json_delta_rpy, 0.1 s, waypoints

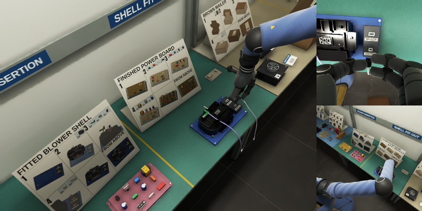R 513 -742 910, -1 1 -100, -35 -94 0, 6, tips 0 -16 158, 15 12 160, -15 12 160. Base. Camera 481 75 1804, 32 -54 -78, -90 -43 -7

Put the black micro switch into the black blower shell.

{"arm": {"position": {"x": 28.5, "y": 9.5, "z": -5.1}, "rotation": {"roll": -0.4, "pitch": -0.4, "yaw": 0.5}, "grip": 0.00, "thumb": {"thumb_x": 0.0, "thumb_y": 6.1, "thumb_z": -3.9}, "index": {"index_x": 0.0, "index_y": -5.0, "index_z": -2.8}, "middle": {"middle_x": 0.0, "middle_y": -5.0, "middle_z": -2.8}}, "base": {"forward": -0.3, "left": -0.1, "turn_left": 0.0}}
